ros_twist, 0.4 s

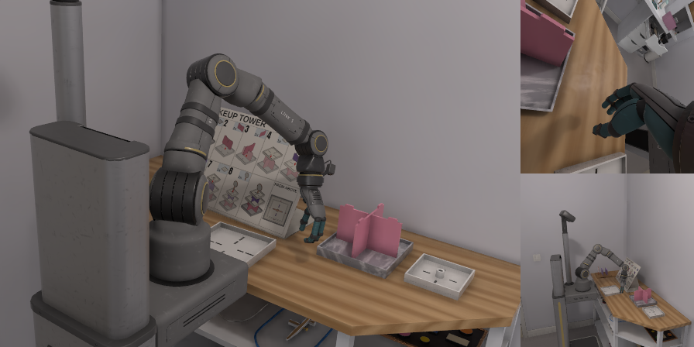R 416 -101 89, 4 30 -95, -55 -79 -28, 31, tips 10 18 106, 18 63 105, 2 60 105. Base. Camera -760 -715 736, 78 51 -36, 56 -82 6

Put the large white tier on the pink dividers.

twist: {linear: {x: -0.085, y: 0.112, z: -0.051}, angular: {x: -0.07, y: -0.12, z: 0.69}}
gripper: {position: 0.030}
thumb: {thumb_x: 0.002, thumb_y: 0.000, thumb_z: -0.002}
index: {index_x: 0.000, index_y: -0.003, index_z: 0.000}
middle: {middle_x: 0.000, middle_y: 0.000, middle_z: 0.000}
cmd_vel: {linear: {x: 0.000, y: 0.000}, angular: {z: 0.000}}
